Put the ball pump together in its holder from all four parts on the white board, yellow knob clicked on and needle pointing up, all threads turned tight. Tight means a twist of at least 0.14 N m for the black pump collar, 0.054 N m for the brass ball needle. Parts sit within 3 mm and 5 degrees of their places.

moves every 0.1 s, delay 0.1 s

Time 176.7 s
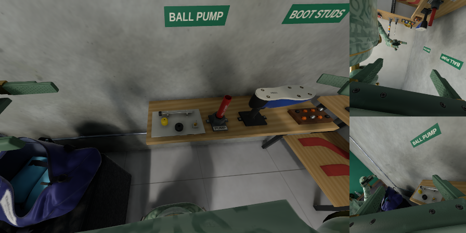C552 R578529298420510559559534573110e626575216 L448531283598507519481498598110e388586231 E493552

hold
B500500497
B500500488
B500500476
B500500464
B500500454
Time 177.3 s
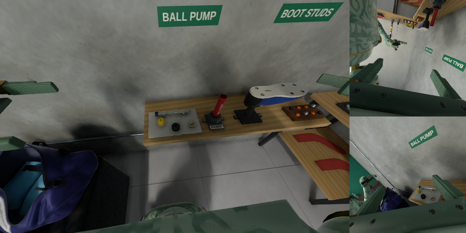C552 R578529298420510559559534573110e626575217 L448531283598507519481498598110e388586230 E493552

B500500444
B500500435
B500500428
B500500424
B500500421
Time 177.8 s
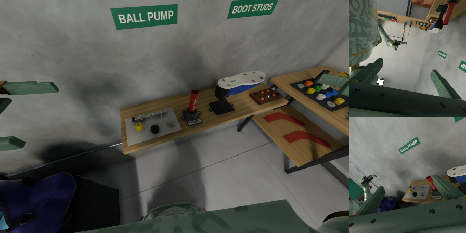C552 R578529298420510559559534573110e626575219 L448531283598507519481498598110e387586228 E493552

B500500421
B500500422
B500500425
B500500429
B500500436
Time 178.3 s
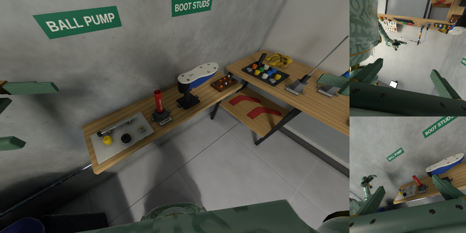C552 R578529298420510559559534573110e626575219 L448531283598507519481498598110e387586228 E493552

B500500444
B500500454
B500500464
B500500476
B500500488
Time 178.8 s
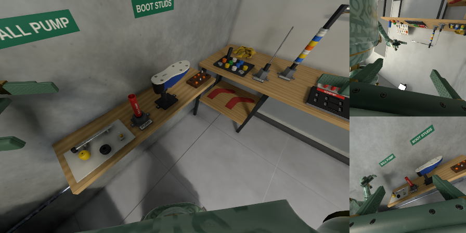C552 R578529298420510559559534573110e626575217 L448531283598507519481498598110e388586230 E493552

hold
hold
hold
E512494
E538481
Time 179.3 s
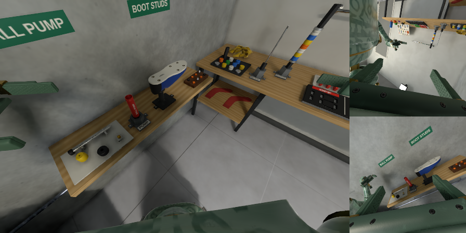C552 R578529298420510560559534573110e626575215 L448531283598507519481498598110e388586231 E493552

E572464
E602449
E620441
E619441
E600450
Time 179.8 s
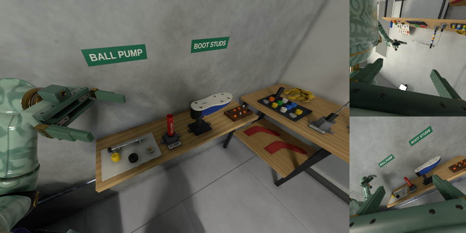C539 R599533258453510587584534542110e608579162 L475535298597507476524498597110e398590276 E518539

E567467
hold
hold
hold
hold
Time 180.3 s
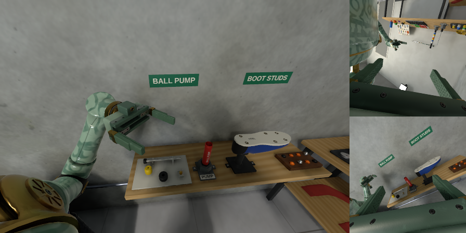C531 R603536227480510597593534516110e584582133 L496538302586507449551498586110e417594303 E535531

hold
hold
L501503502497499504500
L502507505494498510500
L503514509488496519500
L504520513483493527500
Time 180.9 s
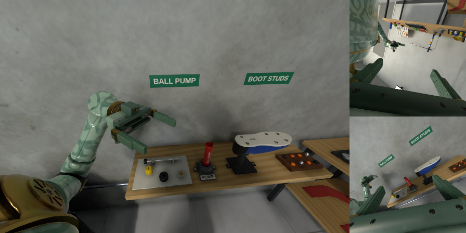C531 R603536227480510598593534515110e584583132 L497541304586512450550509586110e415592304 E535531

L506527518477487535500
L507531522474482540496e479461515
L507533523473477542500e484458517
L507533524474473542490e489456519
L506533525476468540500e496460519
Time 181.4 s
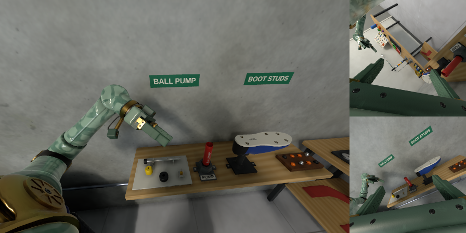C531 R603536227480510598593534515110e584583132 L501556314578549461497565576096e405575311 E535531

L505533526478464538488e505471519
L505533525481461536500e516483520
L504532525483458534488e524492521
L504531525486455531500
L505531525489452529489
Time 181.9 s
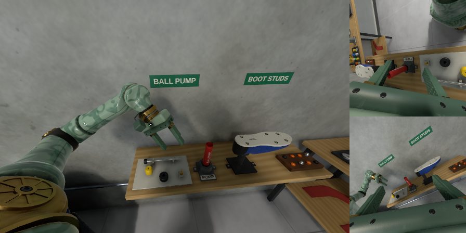C531 R603536227480510598593534515110e584582132 L504574327553583482419556518072e410562321 E535531

L505530525493450526500
L504530524496449524489
L504529524500448521500
L504529524504447519496e532490514
L504529523508447516500e530481514
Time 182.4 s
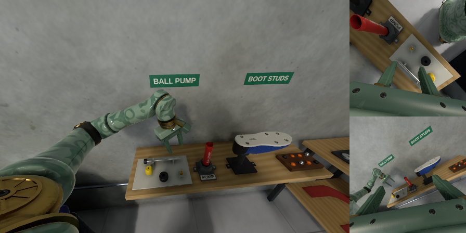C531 R603536227480510598593534515110e584582132 L506590341517598507427518434046e427562330 E535531

L503528522512447514500e532477514
L503529521515450511500e535479512
L503529520517455509500e536482509
L503529518514468506500e530490505
R499499499 L504528516508482503500e522499502
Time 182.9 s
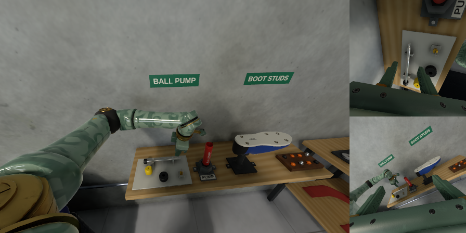C531 R603536227480510598593534515110e584582132 L507605353480594529500530404046e444551336 E535531

L504523512504493500500e513502500
L503516508
L502508503
hold
L500500500500500500500
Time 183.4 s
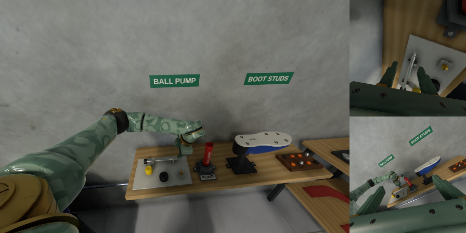C531 R603536226480510598593534515110e584583132 L509615358476592531509535407046e451552337 E535531

hold
L500500499500500500491
L500504499
L500510499500500500485
L500517499
L500522498
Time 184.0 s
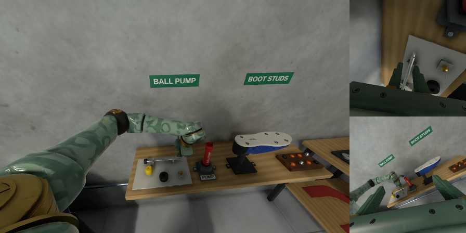C531 R603536226480510598593534515110e584583132 L509617358476592531510535407022e451554336 E535531

L499521500500501500500
L498517502
L497514503
L497512503
L497511503
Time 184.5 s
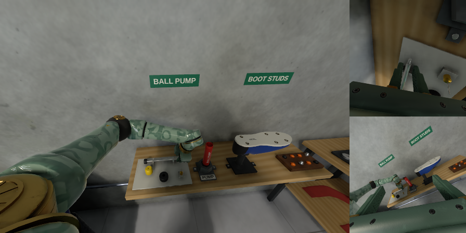C531 R603536226480510598593534515110e584583132 L509627358476592531509534407022e452559335 E535531

L497509503
L498505501
hold
L500500500
L500500500500500500478
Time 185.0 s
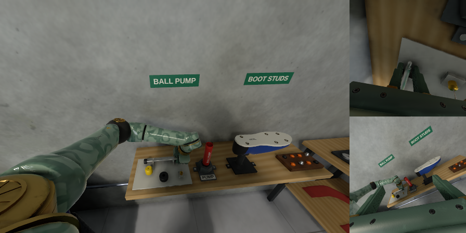C531 R603536226480510598593534515110e584583132 L508631359476592532509534407022e451562334 E535531

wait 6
L500499500
hold
hold
R505503502501501501500 L500493500
R510507504502502501495 L501487499
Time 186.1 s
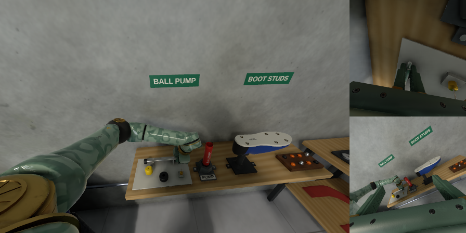C531 R603536227480510598593534515110e584583132 L508631360476592531509534407011e451562334 E535531

R514511506503502502500 L505480498499500499500
R515513508503502502494 L510473498499501496500
R516516511502502502500 L519462496499502490500
R516518514502502502496 L527452492499503484500
R515520518503501503500 L531445490499505479500
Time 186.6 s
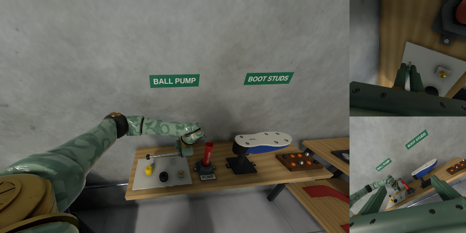C531 R611543231483505598592537514098e583585134 L514616358486594531511532406011e450556336 E535531

R513522522503500503496 L532441490498505477500
R511523527 L530439490497505476500
R508524531501499502495 L528437491497506475500e485491500
R503524536501498501500 L525436491498506473500e484493499
R499524541500497500496 L522436491497506473500
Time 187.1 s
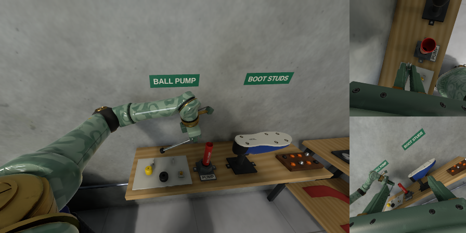C531 R617555245482499598590540517089e587588139 L530584352530592526513523404011e443550336 E535531

R494522545500496499500 L519439492497506473500
R489521548500495499495 L517441494497507473500
R483519551499493497500 L513445495496507473500
R478516552499492496496 L510449496496507472500
R472513553499492495500 L509455497496507472500
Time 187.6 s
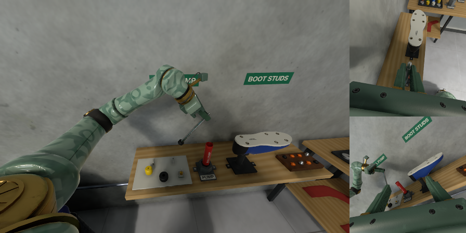C531 R612566270472500596589538526076e599590153 L538553348572568515510511401011e436551335 E535531

R467511552498491493495 L507462499496507473500
R463508550498491491500 L506474500496506475500
R461506548499491490496e512503551 L506486501496506478500
R459504544499490490500e508503551 L508498500497505482500
R458502540499490489497e506500550 L510506501498504486500
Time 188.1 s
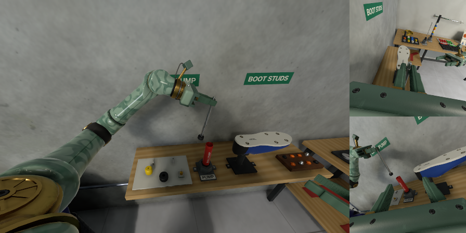C531 R596571295459506591588527538067e609592177 L541538348594534502501502400011e433563331 E535531

R459501536499491488500 L511508500498502492500
R459501532499492488500 L511506499
R462500526500492489500 L507503498
R466500522500493489496
R470500518500494490500
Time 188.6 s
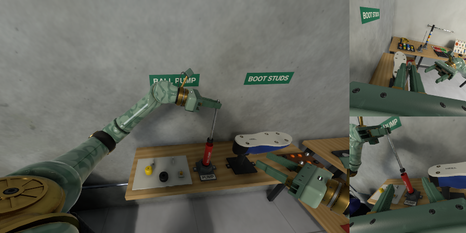C531 R573572314446517582584508553060e610590200 L547541348598521498498499400011e437571329 E535531

R476500514500495492500
R486499507500497495500
hold
R499499499
hold
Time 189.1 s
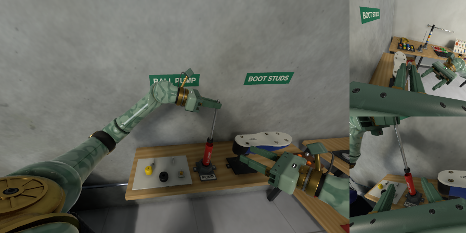C531 R565573319443523579581500558060e610588210 L547541348598521498498499400011e437571329 E535531

hold
hold
R500499499
R500499498
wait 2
R500499500
hold
L500501498501500499500
L500502497
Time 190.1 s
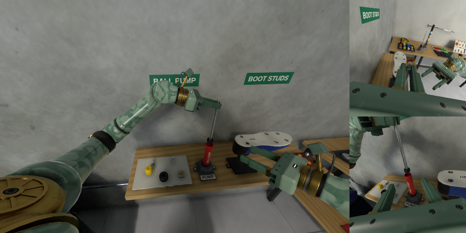C531 R565572319443523579581500558060e610588210 L547541348598521498498499400011e437571329 E535531

L499502496
L499502497
L499503498
L500505498
L500508499
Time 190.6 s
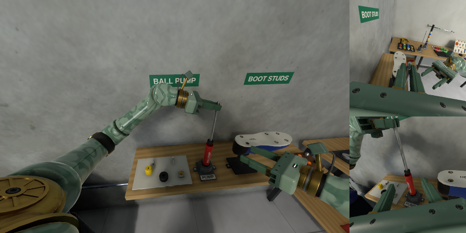C531 R565572319443523579581500558060e610588210 L546542346598521498498500400011e436572328 E535531

L500510499
L499513500
L499519499
L500528500500500501500
L501538500
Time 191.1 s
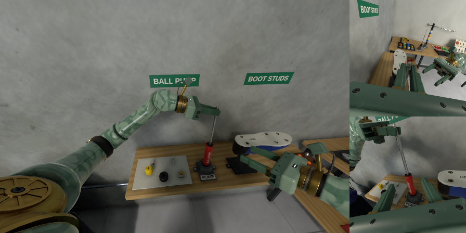C531 R565572319443523579581500558060e610588210 L546548346598520498498500400011e434576326 E535531

L500545500
L500547499e491517486
L500547499
L500547499
L500543499
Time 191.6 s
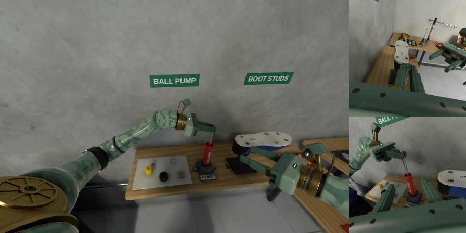C531 R565572319443523579581500558060e610588210 L546569346598520498498501400011e431584320 E535531

L500535499
L500526500
L500518499
L500511499
hold
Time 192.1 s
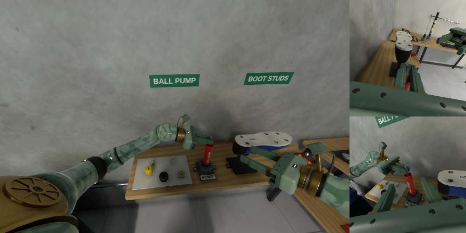C531 R565572319443523579581500558060e610588210 L547584346598520499498501400011e430590314 E535531

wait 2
L500504500
L501504501499500501519
hold
R500500500
hold
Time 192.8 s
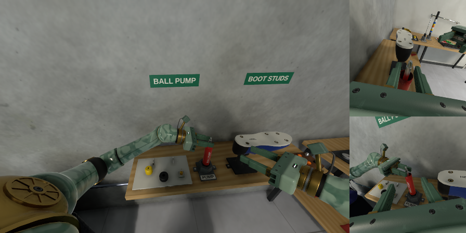C531 R565572319443523579581500558060e610588210 L547586347598521498498500400030e430591314 E535531

L498498499
L494497499
L488495499
L476492498500500501500
L464490496500500504500
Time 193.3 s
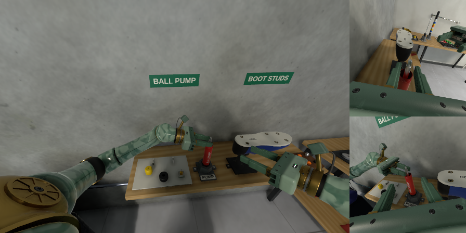C531 R565572319443523579581500558060e610588210 L545585346598521498498500400030e428590314 E535531

L457496491500500512500
L455503487500501520503
L459508487499500526500
L464512489499500529509
L468517491499500529500
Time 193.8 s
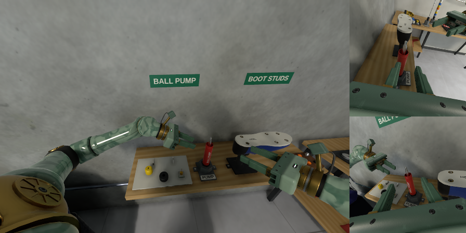C531 R565572319443523579581500558060e610588210 L524585342589545499499499400033e409573315 E535531

L469521492499499529508
L470525492499499529500
L472528492499499530508
L474531493499499530500
L475531493500499529505
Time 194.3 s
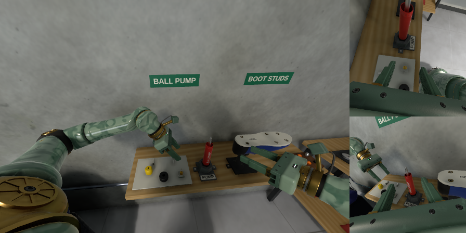C531 R565572319443523579581500558060e610588210 L508597338555584499501498400056e409562320 E535531

L475532493500499529500
L476531493500499529500
L478532494500499524500
L481532495500499517500
L486526496500500509500
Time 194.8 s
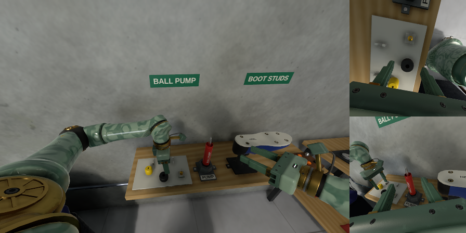C531 R565572319443523579581500558060e610588210 L495614335509600500504499400061e418564325 E535531

L492517497
L497508498
L499502499
hold
hold
L500505499
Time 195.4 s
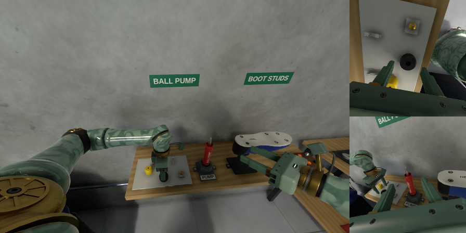C531 R565572319443523579581500558060e610588210 L491622334501600500504500400061e419566325 E535531

L500511499
L500518499500500501500
L500521499
L500518499
L500512499
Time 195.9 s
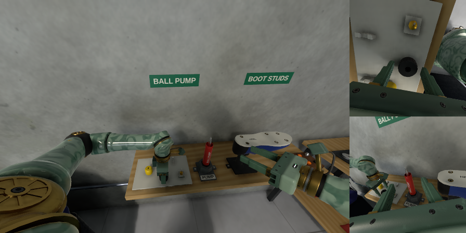C531 R565572319443523579581500558060e610588210 L492630333500600499504499400061e420569324 E535531

L500506500
hold
hold
L500499499500500500475
hold
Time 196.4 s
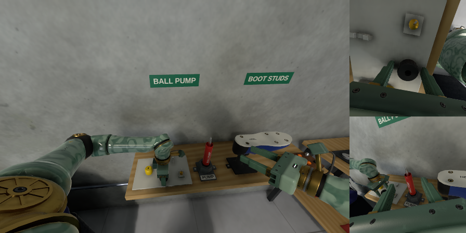C531 R565572319443523579581500558060e610588210 L492632333500600500504500400061e420570323 E535531

hold
hold
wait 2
L500493500
L500486500
L502476500
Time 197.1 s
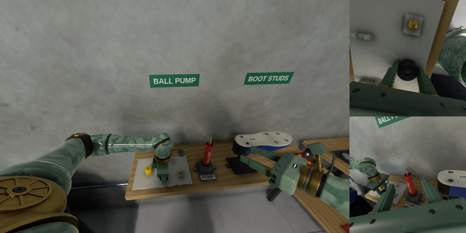C531 R565572319443523579581500558060e610588210 L492631333500600500504500400042e420570323 E535531

L506467501500498500500
L516458504500494500500
L525452506500490500500
L533447508500487500500
L537444508500485500500
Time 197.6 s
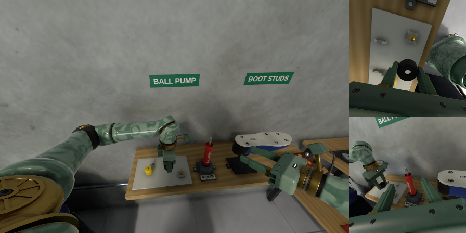C531 R565572319443523579581500558060e610588210 L498613335500600500512500401042e426564328 E535531

L538442509500484500500
L538443509500483500500
L540448509500483500500e544464511
L542456510500484500500e544464507
L543468511501486499500
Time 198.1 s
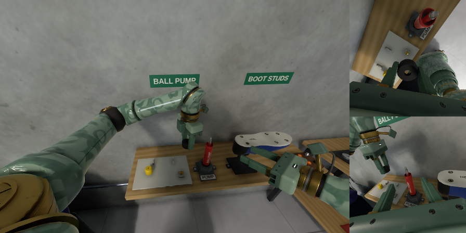C531 R565572319443523579581500558060e610588210 L520581340499600500543500410042e448550337 E535531

L543482510501487499500
L542494510501489500500
L539500510501492500500
L530502507501496499500
L518503505
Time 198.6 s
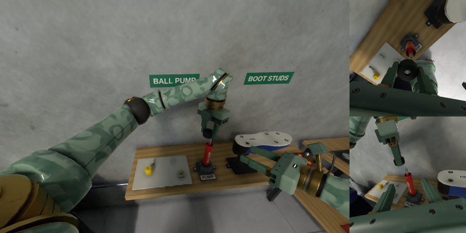C531 R565572319443523579581500558060e610588210 L541574345499600500560501420042e471541335 E535531

L508502503500500499500
hold
hold
hold
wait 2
L499505500
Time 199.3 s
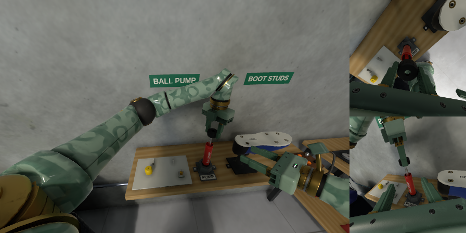C531 R565572319443523579581500558060e610588210 L545575347500600500561500420042e476541334 E535531

L498510500
L497510501
L498508501
L499509500
L500512499
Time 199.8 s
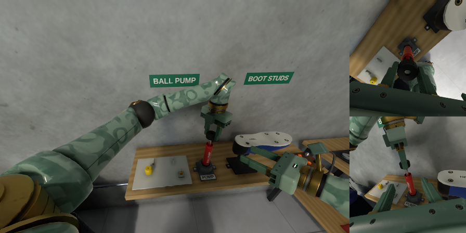C531 R565572319443523579581500558060e610588210 L544579347500600500561500420042e475544334 E535531

L500513500
L500511500
L499508499
L499506499
L500505499
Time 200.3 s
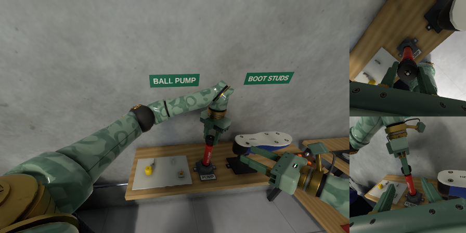C531 R565572319443523579581500558060e610588210 L544585347500600500561500420042e475548334 E535531

L500504500
hold
hold
hold
hold
L500501499501500499500
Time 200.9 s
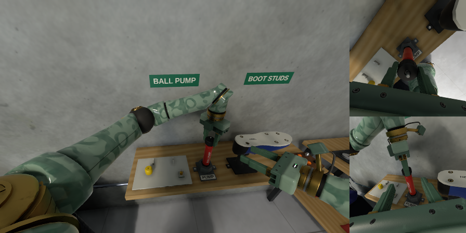C531 R565572319443523579581500558060e610588210 L544587347500600500561500420042e475549334 E535531

L500502499502500499500
L500502500502500499500
L500502500501500499500
L500503499
L499504499
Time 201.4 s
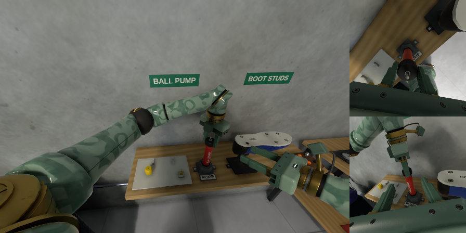C531 R565572319443523579581500558060e610588210 L544588347502600502561501420042e474550334 E535531

L499504500
L499504500
L500502500
hold
hold
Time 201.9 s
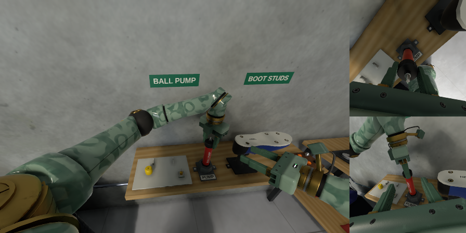C531 R565572319443523579581500558060e610588210 L544590347502600502561500420042e473552334 E535531

hold
L500500499
L500502499499500501500
L499503499
L499502500499500501500
L500502500
L500502500499502501500
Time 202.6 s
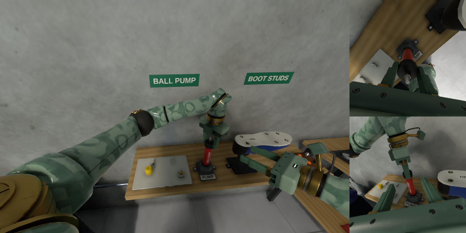C531 R565572319443523579581500558060e610588210 L544591347501600501561500420042e474552334 E535531

L499502499500512501500
L499502499500525500500
L499502500500539500500
L500502500499550500500
L500502500500555500500
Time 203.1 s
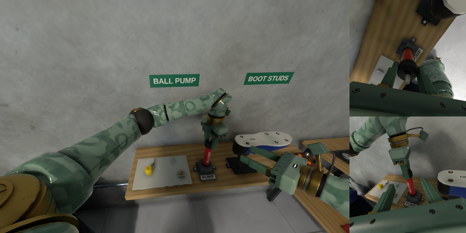C531 R565572319443523579581500558060e610588210 L545591347500600500531500405042e474550334 E535531

L499502500500555500500
L499502500500555499500
L499502501500556499500
L500502501500556500500
L500502501500556500500
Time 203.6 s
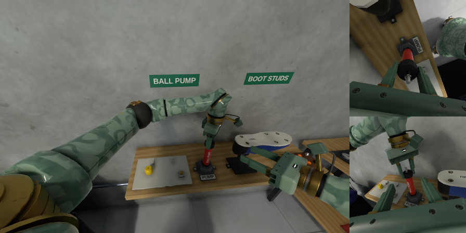C531 R565572319443523579581500558060e610588210 L544591347500600500437500422042e473544335 E535531

L500502500500556499500e499495500
L500502500500556499500
L500502501500555499500
L500502501500556499500
L500502501499556499500
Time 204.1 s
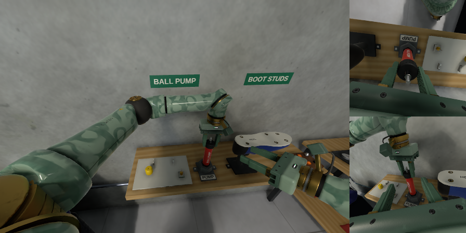C531 R565573319443523579581500558060e610588210 L545592347500600500401500511042e473540335 E535531

L500502500499556499500
L501502500500555499500
L501502500500556499500
L501502500500556499500
L501502500499556499500
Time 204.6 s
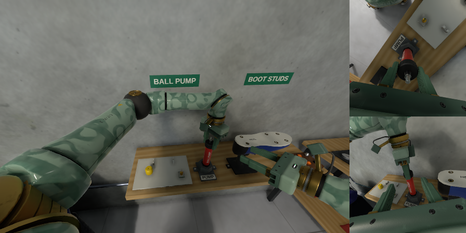C531 R565573319443523579581500558060e610588210 L544592347500600500456499590042e473535335 E535531

L501502500499556499500
L501502499499556499500
L500502499500556499500
L500502499500556499500
L500502500499555500500e502500500
